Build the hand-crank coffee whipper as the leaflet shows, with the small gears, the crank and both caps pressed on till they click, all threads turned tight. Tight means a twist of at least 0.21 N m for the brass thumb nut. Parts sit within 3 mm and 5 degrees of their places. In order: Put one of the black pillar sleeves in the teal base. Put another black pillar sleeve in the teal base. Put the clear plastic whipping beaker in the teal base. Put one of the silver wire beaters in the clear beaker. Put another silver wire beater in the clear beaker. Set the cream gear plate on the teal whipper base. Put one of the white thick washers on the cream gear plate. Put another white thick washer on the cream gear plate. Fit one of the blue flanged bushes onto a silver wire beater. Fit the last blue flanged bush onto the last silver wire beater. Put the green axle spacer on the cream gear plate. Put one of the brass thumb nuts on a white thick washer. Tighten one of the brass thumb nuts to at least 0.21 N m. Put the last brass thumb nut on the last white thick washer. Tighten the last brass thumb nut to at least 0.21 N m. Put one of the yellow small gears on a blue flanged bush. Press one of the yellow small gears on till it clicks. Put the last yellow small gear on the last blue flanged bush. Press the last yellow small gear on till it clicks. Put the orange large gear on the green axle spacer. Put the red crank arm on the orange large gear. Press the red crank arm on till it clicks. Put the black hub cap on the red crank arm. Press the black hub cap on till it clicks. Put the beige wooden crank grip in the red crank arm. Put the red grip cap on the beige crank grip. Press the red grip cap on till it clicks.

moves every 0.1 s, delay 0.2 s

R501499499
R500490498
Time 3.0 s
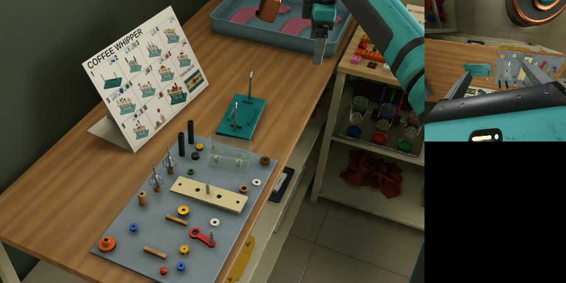C541 R564651507500600500489500401110

R499476498
R488469493500502500500
R472473488500505500500
R456489481500507500500
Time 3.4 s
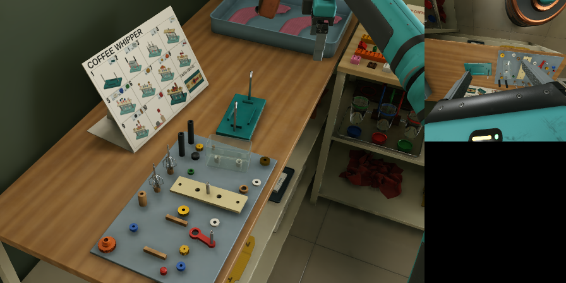C541 R563646507500600500489500401110

R447506478500509500500
R445518477500509500500
R444523476500509501500
R444525477500509501500
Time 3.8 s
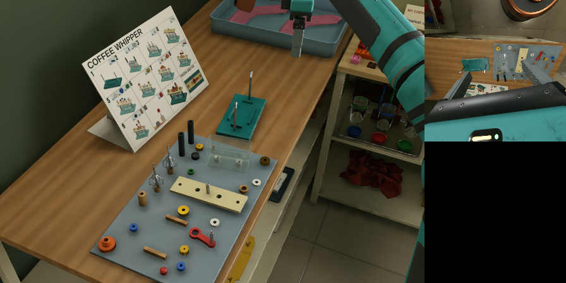C541 R548644501501600500480500402110

R444525476500509501500
R444525477500509501500
R444525477500509501500
R447526478500509501500
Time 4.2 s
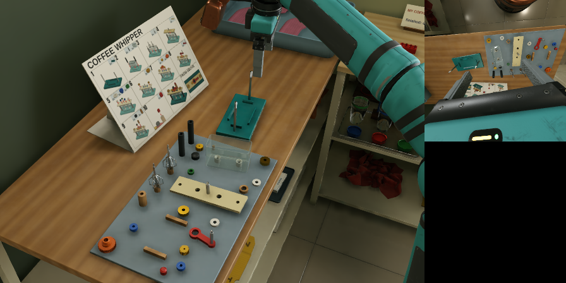C541 R528653494501600500470500405110

R453529480500509501500
R464532484500507501500
R476536489
R487534493
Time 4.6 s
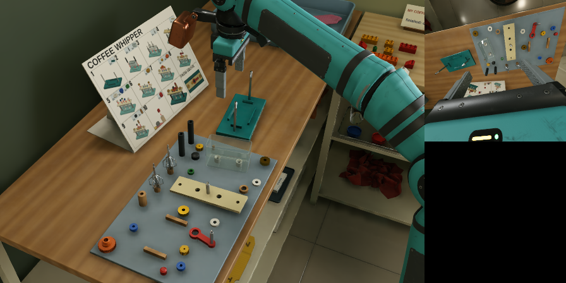C541 R510663487501600500459500409110

R494529496
R499519498
hold
R501502499
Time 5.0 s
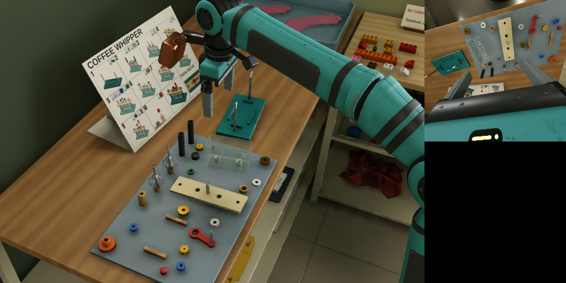C541 R504675485500600500457500410110

hold
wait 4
R502497498
hold
hold
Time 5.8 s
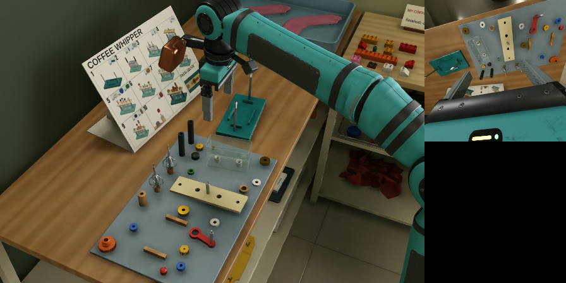C541 R504676485500600500458500409110

R501498498
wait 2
R501486499
R499476501501501500500
R496476504501506500500
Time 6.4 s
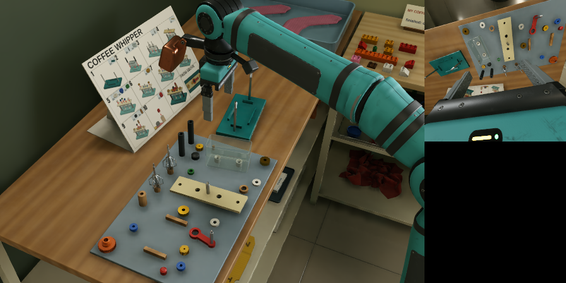C541 R505676484500600500458500409110

R493487507500511500500
R491500509500517500500
R490509510500520500500
R489514510500521500500
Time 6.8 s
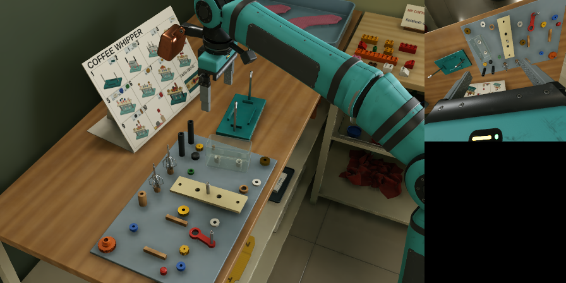C541 R503669486500600500452500412110

R488518511500522500500
R488520512500522500500
R488520513500522500500
R488520512501522500500
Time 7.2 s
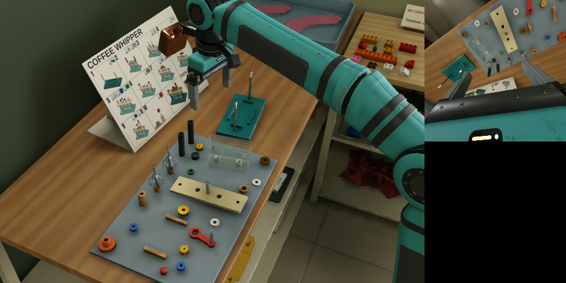C541 R499674490500600500432500427110

R487520513501522500500
R487520512501522500500
R487519512500522500500
R488520512500522500500
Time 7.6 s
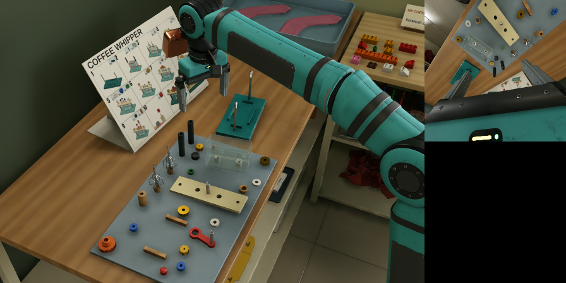C541 R495682495500600500415500448110

R487520513500522500500
R488520513500521501500
R487520513500521500500
R487520513500522500500
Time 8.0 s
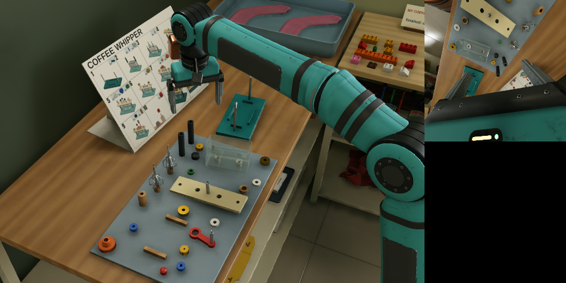C541 R490689500501600500404501473110

R487519512501522500500
R488520512501522500500
R489519511501522500500
R490517510500522500500
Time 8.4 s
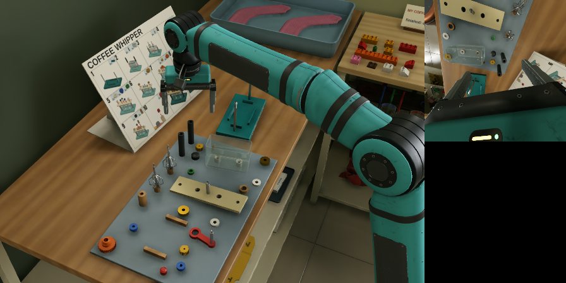C541 R485697505500600500400500500110

R491517508500521500500
R493522507500515500500
R494528506500509500500
R496529504
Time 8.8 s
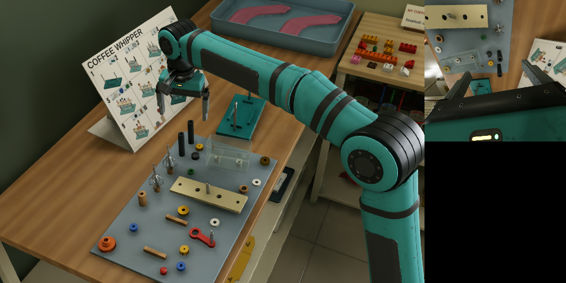C541 R481704509501600500403501526110

R498524502
R500513500
hold
R501500499
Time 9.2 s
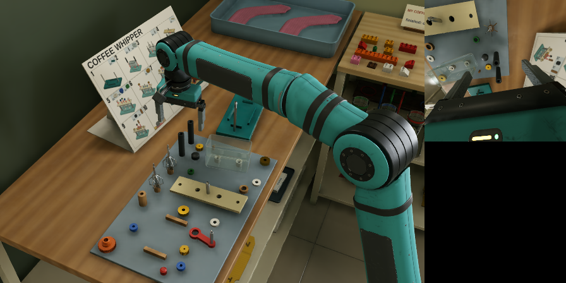C541 R479714511501600499406501534110

hold
hold
R501498499500500501460
R500498499500500501460
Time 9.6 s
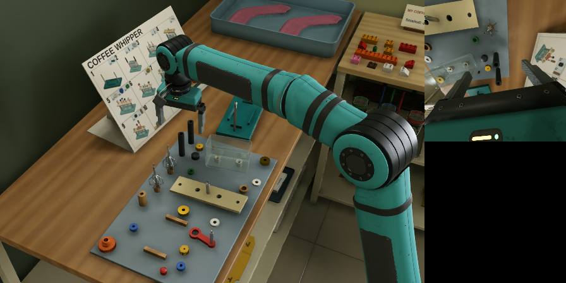C541 R479715511501600500406501534110

R501498499500500500460
R501499499501500500460
R501499499501500500466
hold
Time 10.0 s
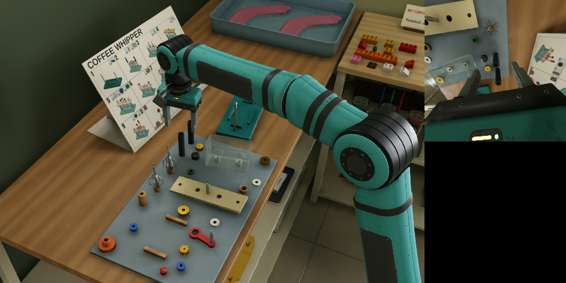C541 R479715511500600500406500534057

R500499499
R500507500
R500516501
R500525501
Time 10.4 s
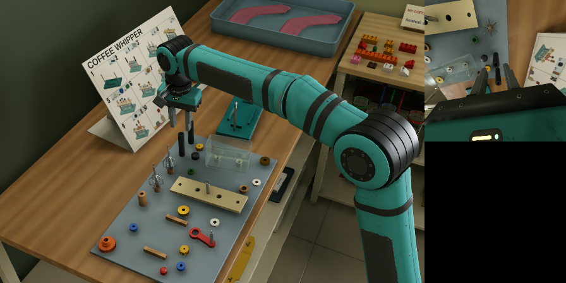C541 R479715511500600500406500534034

R500528500500500501500
R501525499
R501518499
R501509499
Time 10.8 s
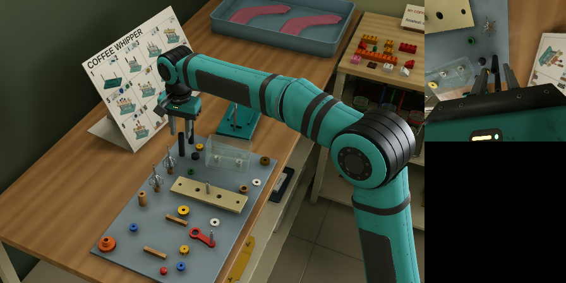C541 R479724511500600500406500534034

hold
hold
hold
R501498499500500500466
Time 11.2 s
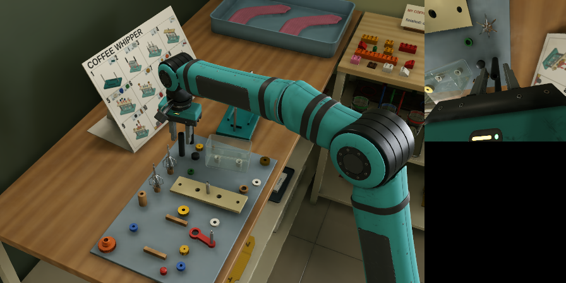C541 R479728511499600500406499534034

hold
hold
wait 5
R501484500
R504469501
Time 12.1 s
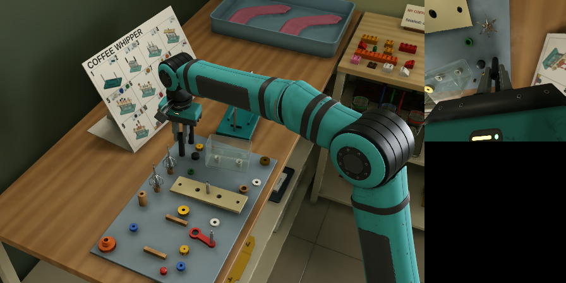C541 R479728511500600500406500534017

R512454506
R522449512
R533450520
R541455525
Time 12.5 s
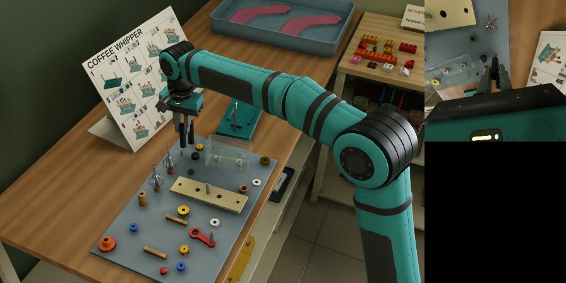C541 R481718512499600500406499534017

R545460527
R546461528
R546461528
R546461528
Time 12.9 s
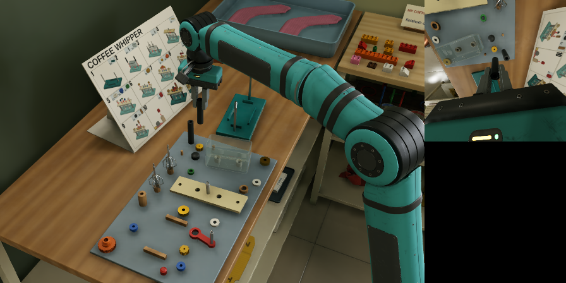C541 R495703521499600500406499534017

R545464527
R542470525
R533487519
R524503513
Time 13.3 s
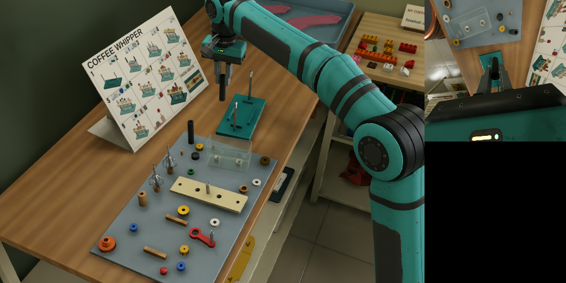C541 R510690531499600500406499534017

R513516507500499499500
R507518503
R502513500
hold
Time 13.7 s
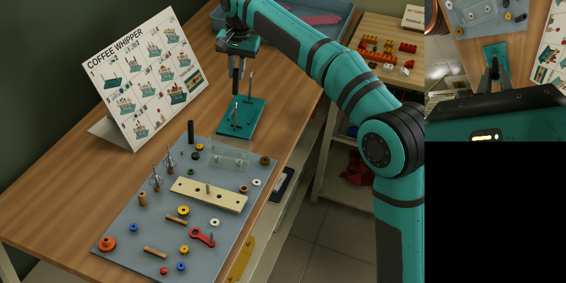C541 R518691536500600500406500533017

hold
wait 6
R501502499
R501505499
R501510499
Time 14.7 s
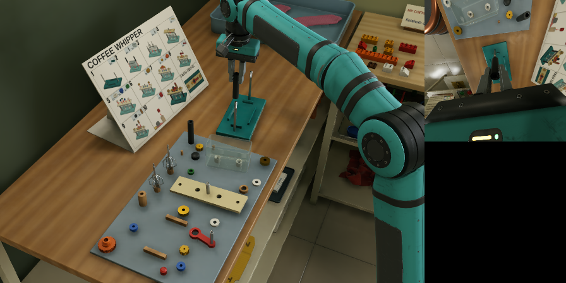C541 R518694536500600500406500533017

R501512499
R501516499
R501518499
R501519500
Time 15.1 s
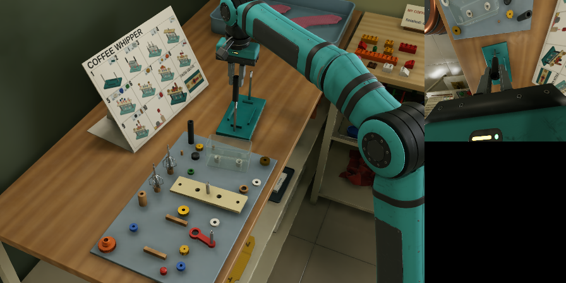C541 R518697536500600500406500533017

R501514499
R501509499
hold
hold
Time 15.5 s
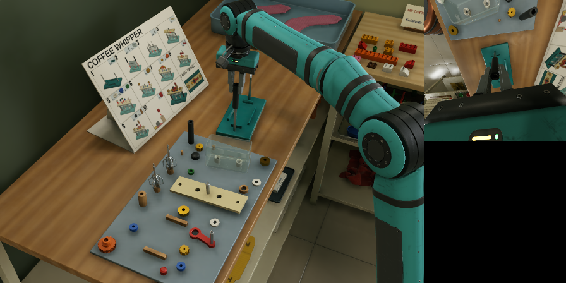C541 R519704536500600500406500533017

hold
R501507499
R501518499
R501529499
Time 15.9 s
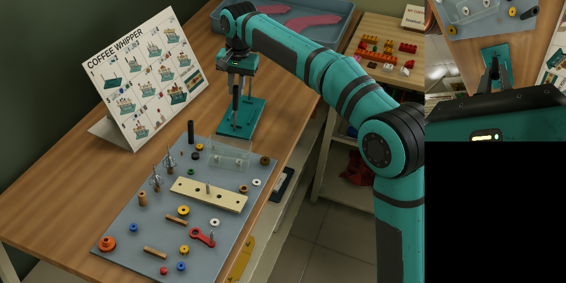C541 R519705536500600500406500533017

R500533499
R500535499
R500535499
R501530499
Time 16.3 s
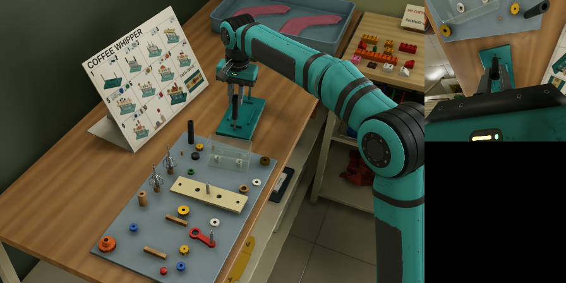C541 R519715536500600500406500533017

R501523499
R501512499
hold
hold
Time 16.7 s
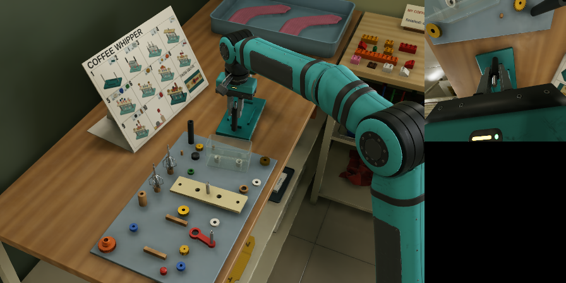C541 R519725536500600500406500533017

hold
R501498499501500500513
hold
hold
hold
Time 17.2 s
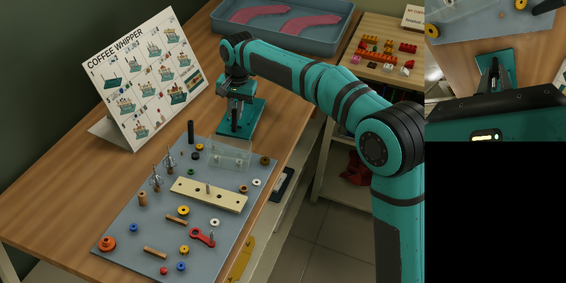C541 R519726536500600500406500533021

hold
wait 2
R501486499500500500504
R500472499
R499454499
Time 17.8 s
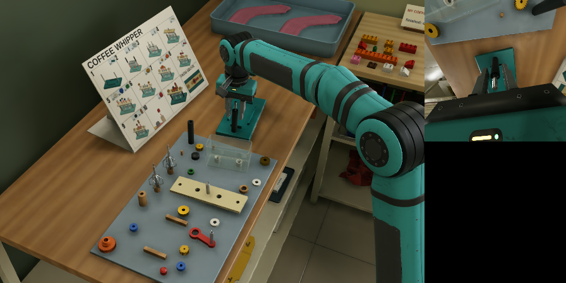C541 R519726536500600501406500533030

R496447497
R482452493
R467464487
R453483483
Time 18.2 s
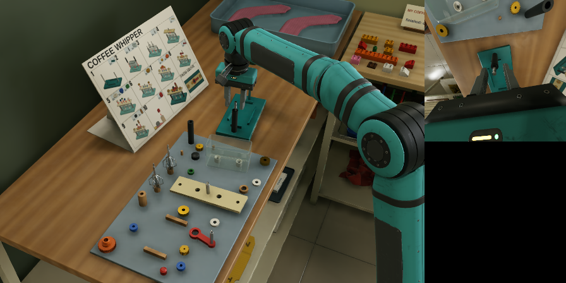C541 R518714536500600501406500533034

R446496480
R444504479
R446508479
R457514483
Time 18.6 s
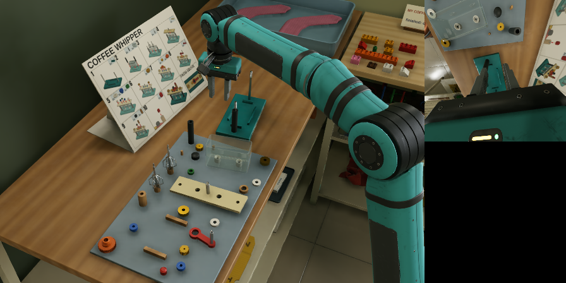C541 R504705531500600501406500533034

R469522488
R483524493499500501500
R493521496
R499512498
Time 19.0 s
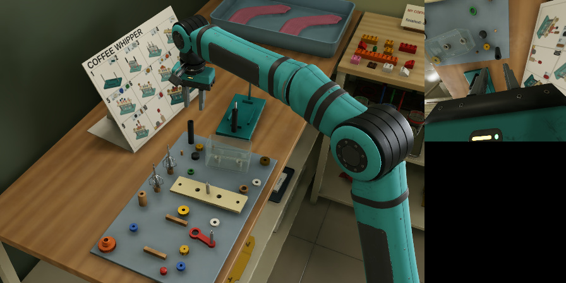C541 R487710526501600501406500533034

hold
hold
hold
R501507499
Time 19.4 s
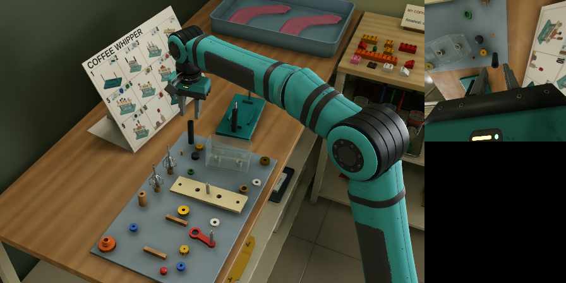C541 R485716525500600500406500533034

R501516499
R501525499
R501527499
R501524499
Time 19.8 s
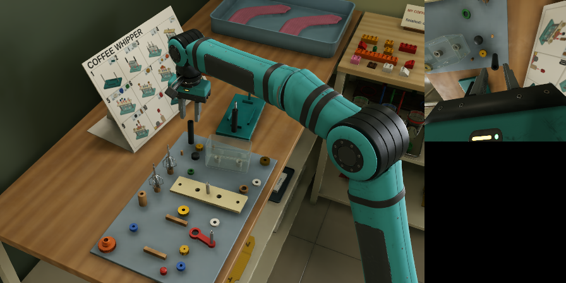C541 R485720525500600500406500533034

R501517499
R501509499
hold
hold
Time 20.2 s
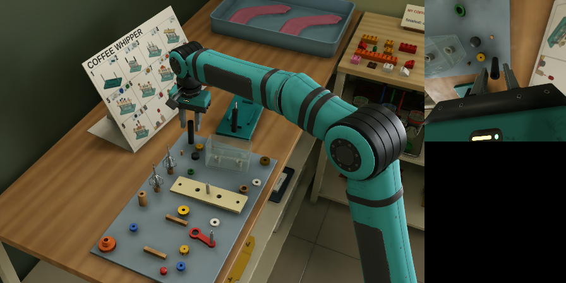C541 R485728525500600500406500533034

hold
R501498499500500500466
hold
hold
hold
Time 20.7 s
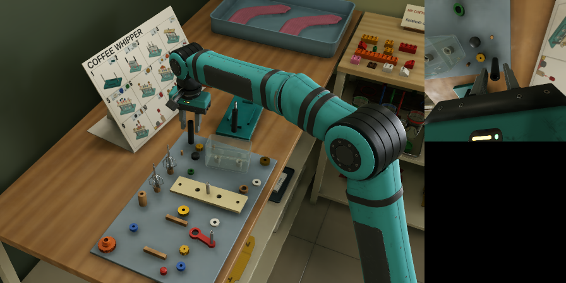C541 R485729525500600500406500533030

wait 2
R501484500
R503469502
R510453510
R519449519
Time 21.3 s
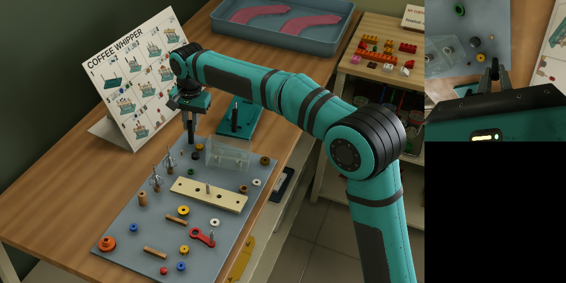C541 R485728525500600500406500533017

R529453530
R536461538
R540467543
R541469544
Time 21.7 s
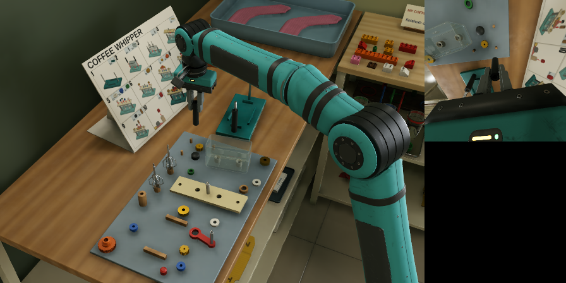C541 R491712531500600500406500533017

R541469544
R542470544
R542471544
R542470544
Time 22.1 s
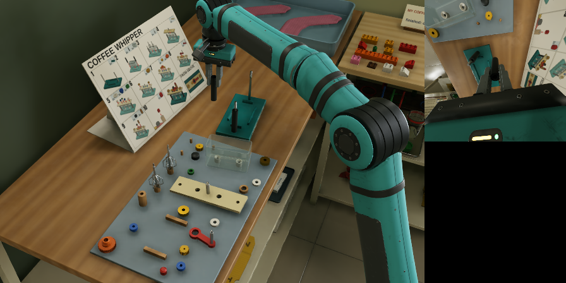C541 R504701546500600499406500533017

R541470544
R541471543
R537479539
R533489533
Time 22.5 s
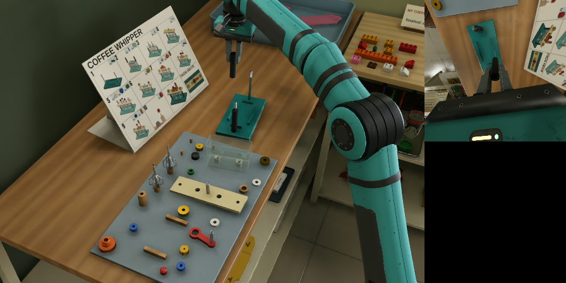C541 R519691562500600500406500533017

R523504524
R516516516
R508521507501500500500
R505520502
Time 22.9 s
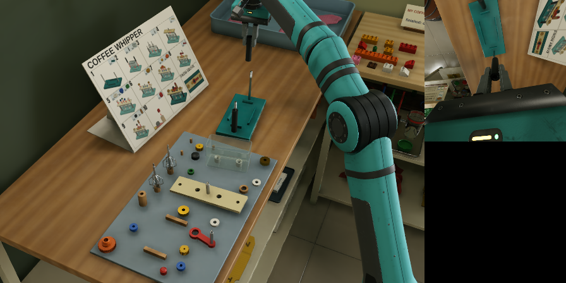C541 R531686574500600499406500533017

R502513499
hold
hold
hold
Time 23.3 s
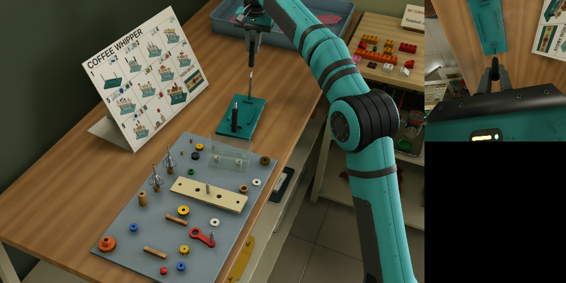C541 R533694577500600500406500533017

R501502499
R501505499
R501510499
R501512499
R501515499
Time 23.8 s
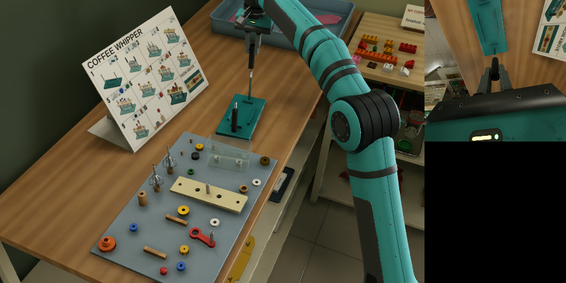C541 R533695577500600500406500533017

R501518499
R500519499
R500515499
R500508499
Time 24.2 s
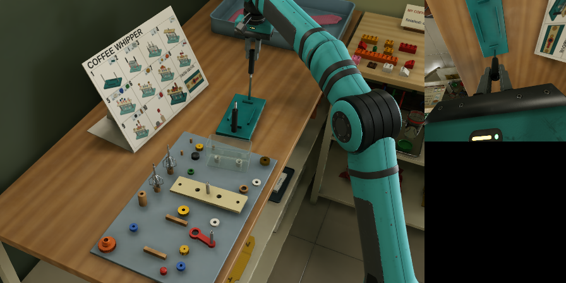C541 R533701577500600500406500533017

hold
hold
hold
hold
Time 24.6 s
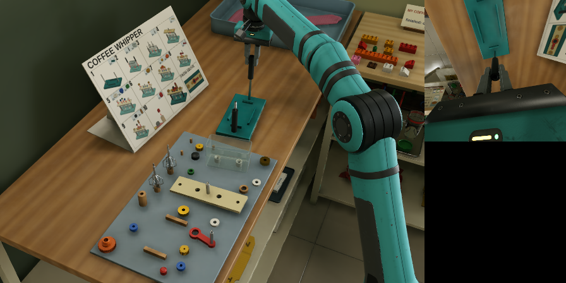C541 R533705577500600500406500533017

R500508499
R500518499
R500529499
R500534499
R501536499
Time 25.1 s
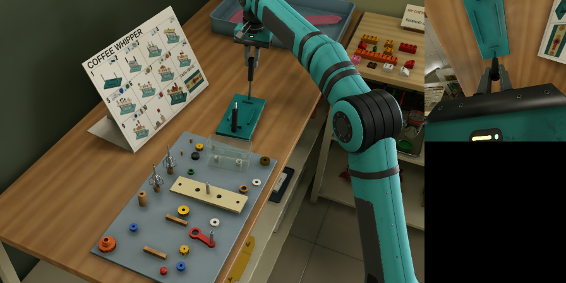C541 R533708577500600500406500533017

R501536499
R501530499
R500522499
R500511499
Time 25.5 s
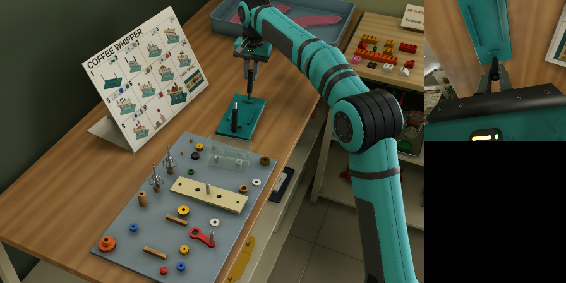C541 R533721577500600500406500533017

hold
hold
hold
R501499499500500500513
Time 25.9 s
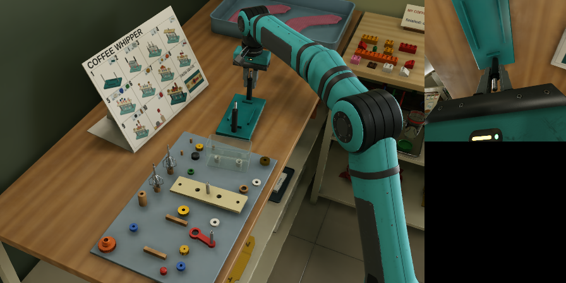C541 R533727577500600500406500533017

hold
hold
hold
R501497499
